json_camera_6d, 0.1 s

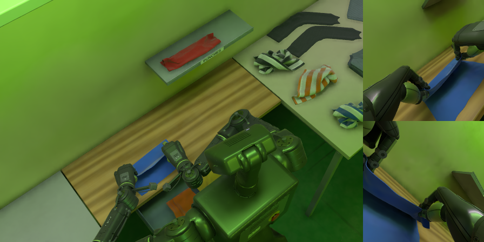R -62 122 1804, -19 -6 98, -52 -84 -15, 0, tips 14 41 126, 25 47 125, 7 51 126, -10 43 56, -22 42 51. L -193 217 1751, 11 18 98, 33 92 -21, 0, tips 15 -37 125, 24 -48 125, 5 -48 126, -10 -43 56, -22 -41 51. Base. Camera 2433, -5 -55 -83
{"right": {"position": [-0.062, 0.122, 1.804], "rotation": [-0.830, 0.543, -0.126, -0.525, -0.837, -0.154], "gripper": 0.000, "thumb": [0.014, 0.041, 0.126], "index": [0.025, 0.047, 0.125], "middle": [0.007, 0.051, 0.126], "ring": [-0.010, 0.043, 0.056], "little": [-0.022, 0.042, 0.051]}, "left": {"position": [-0.193, 0.217, 1.751], "rotation": [0.937, -0.347, -0.037, 0.332, 0.920, -0.210], "gripper": 0.000, "thumb": [0.015, -0.037, 0.125], "index": [0.024, -0.048, 0.125], "middle": [0.005, -0.048, 0.126], "ring": [-0.010, -0.043, 0.056], "little": [-0.022, -0.041, 0.051]}, "base": [0.000, 0.000, 0.000]}

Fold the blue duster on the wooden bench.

{"right": {"position": [-0.051, 0.138, 1.808], "rotation": [-0.832, 0.536, -0.140, -0.515, -0.842, -0.163], "gripper": 0.000, "thumb": [0.016, 0.059, 0.119], "index": [0.022, 0.040, 0.122], "middle": [0.006, 0.043, 0.122], "ring": [-0.010, 0.044, 0.056], "little": [-0.021, 0.041, 0.052]}, "left": {"position": [-0.181, 0.234, 1.754], "rotation": [0.951, -0.304, -0.065, 0.293, 0.946, -0.137], "gripper": 0.000, "thumb": [0.017, -0.056, 0.119], "index": [0.021, -0.040, 0.122], "middle": [0.006, -0.040, 0.122], "ring": [-0.010, -0.043, 0.055], "little": [-0.021, -0.041, 0.052]}, "base": [0.000, 0.000, 0.000]}
